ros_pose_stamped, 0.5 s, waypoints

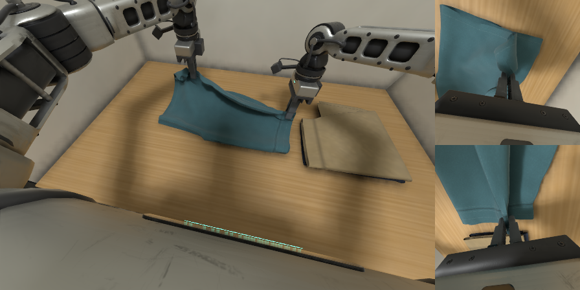R 505 -150 56, -16 0 -99, 99 -1 -16, 9. L 588 202 105, 6 0 -100, 100 -1 6, 4. Base. Head 12 57. Camera 108 14 412, 53 11 -84, 20 -98 0
right_pose: {position: {x: 0.5053, y: -0.1499, z: 0.0557}, orientation: {x: -0.707, y: -0.703, z: 0.056, w: 0.055}}
right_gripper: {position: 0.0088}
left_pose: {position: {x: 0.5880, y: 0.2017, z: 0.1055}, orientation: {x: 0.709, y: 0.704, z: 0.022, w: 0.023}}
left_gripper: {position: 0.0043}
base: {forward: 0.0000, left: 0.0000, turn_left: 0.000}
head: {pan: 0.203, tilt: 0.998}

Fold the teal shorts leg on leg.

right_pose: {position: {x: 0.5143, y: -0.1526, z: 0.0347}, orientation: {x: -0.705, y: -0.701, z: 0.074, w: 0.072}}
right_gripper: {position: 0.0061}
left_pose: {position: {x: 0.6190, y: 0.1981, z: 0.0483}, orientation: {x: 0.712, y: 0.701, z: 0.032, w: 0.028}}
left_gripper: {position: 0.0000}
base: {forward: -0.0001, left: 0.0000, turn_left: 0.000}
